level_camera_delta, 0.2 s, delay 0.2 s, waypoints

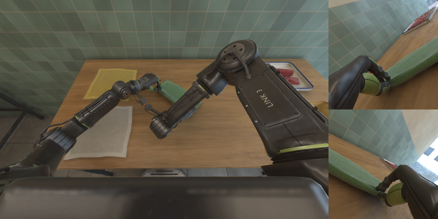R 107 501 329, 34 85 41, 60 -53 60, 1, tips 12 34 125, 25 48 125, 8 52 126, -10 43 56, -22 42 51. L -32 502 469, 38 86 35, -60 52 -61, 0, tips 18 -36 125, 25 -50 126, 6 -49 124, -10 -42 56, -22 -42 51. Base. Head 0 57. Camera 541, 0 84 54, 100 0 0

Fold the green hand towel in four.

R493507494501500498499t504522493i496491497m497490494r500500500l501499501 L494507494502500498500t499479493i496510496m500506497r500500500l501501500 B500501500 E498499
